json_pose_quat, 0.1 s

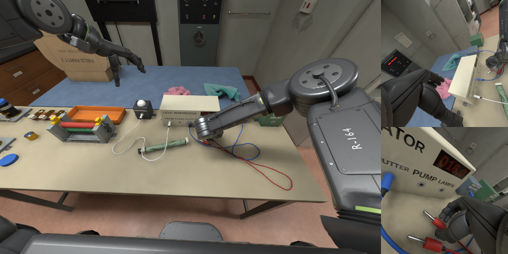R 514 -81 13, 5 3 -100, 77 -63 2, 21, tips 12 22 104, 20 56 105, 5 56 105, -8 34 56, -18 33 50. L 526 217 316, 4 -8 -100, -78 61 -8, 81, tips 13 10 103, 18 -89 104, 3 -90 105, -11 -90 102, -24 -88 86. Base. Camera 132 5 521, 66 3 -75, 4 -100 0
{"right": {"position": [0.514, -0.081, 0.013], "rotation": [0.003, -0.903, -0.428, -0.028], "gripper": 0.021, "thumb": [0.012, 0.022, 0.104], "index": [0.020, 0.056, 0.105], "middle": [0.005, 0.056, 0.105], "ring": [-0.008, 0.034, 0.056], "little": [-0.018, 0.033, 0.050]}, "left": {"position": [0.526, 0.217, 0.316], "rotation": [0.002, -0.437, 0.899, -0.045], "gripper": 0.081, "thumb": [0.013, 0.010, 0.103], "index": [0.018, -0.089, 0.104], "middle": [0.003, -0.090, 0.105], "ring": [-0.011, -0.090, 0.102], "little": [-0.024, -0.088, 0.086]}, "base": [0.000, 0.000, 0.000]}

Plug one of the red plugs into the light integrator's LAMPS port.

{"right": {"position": [0.507, -0.085, 0.011], "rotation": [0.003, -0.904, -0.427, -0.027], "thumb": [0.012, 0.023, 0.105], "index": [0.020, 0.055, 0.105], "middle": [0.005, 0.057, 0.106], "little": [-0.017, 0.033, 0.050]}}
